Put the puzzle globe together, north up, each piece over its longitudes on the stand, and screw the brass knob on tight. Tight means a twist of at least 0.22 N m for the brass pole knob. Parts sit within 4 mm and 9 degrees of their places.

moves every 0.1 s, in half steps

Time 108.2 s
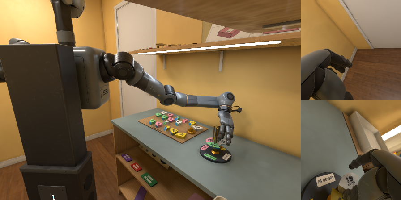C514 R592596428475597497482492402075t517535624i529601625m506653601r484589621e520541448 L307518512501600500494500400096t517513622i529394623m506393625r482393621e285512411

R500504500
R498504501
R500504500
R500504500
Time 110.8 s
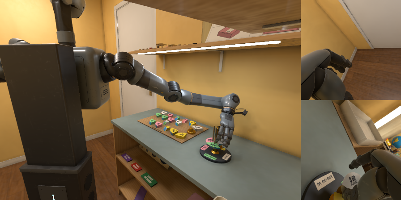C514 R592597427475597501465492407074t517537623i529601625m506653601r484589621e526536444 L307518513501600500494500400096t517513622i529394623m506393625r482393621e285512411

R502498499498500497500t500502498
R500496500496500491500t500503498
R498494501493498483500t499504498
R497494502491498477500t499505499
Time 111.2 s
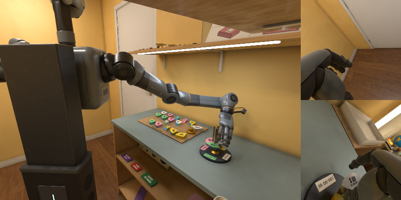C514 R592596427482598498465492407074t517537622i529601625m506653601r484589621e522540447 L307518512501600500494500400096t517513622i529394623m506393625r482393621e285512411

R495494503491498477500t500505500
R494494502491498477500t501504501
R496494501491498477500t501501502
R497494499495498479500t502499502
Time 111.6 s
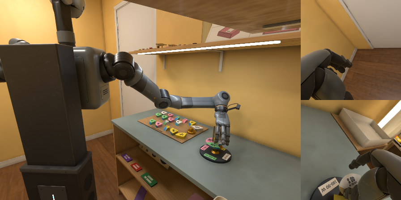C514 R592595427500600492465492407072t517539623i529601625m506653601r484589621e512548451 L307518512501600500494500400096t517513622i529394623m506393625r482393621e285512411

R499494498505498482500t502497502e470516516
R499492498514498485500t502496501
R497492499519498489500t500497499
R497492499522498492500t499499499
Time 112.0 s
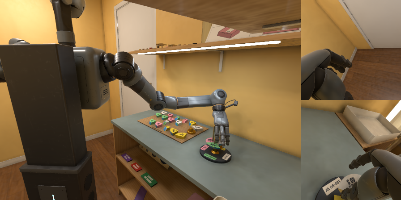C514 R592593427512599501466504406075t519535625i529601625m506653601r484589621e506551454 L307518512501600500494500400096t517513622i529394623m506393625r482393621e285512411

R499494498518498495500t498501499
R499494498514498495500
hold
hold
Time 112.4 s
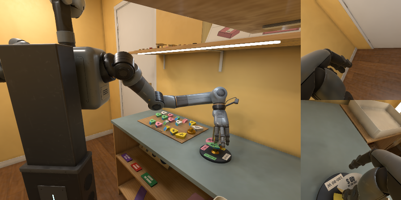C514 R592592427515598511468516407075t517536624i529601625m506653601r484589621e504551455 L307518512501600500494500400096t517513622i529394623m506393625r482393621e285512411

hold
hold
hold
R500504500
R500508500
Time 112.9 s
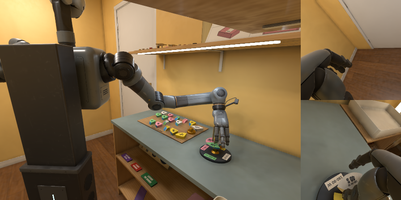C514 R592593428515598511468515407075t517536624i529601625m506653601r484589621e504551455 L307518512501600500494500400096t517513622i529394623m506393625r482393621e285512411

R500508500
R500506500
R500508500
R500508500
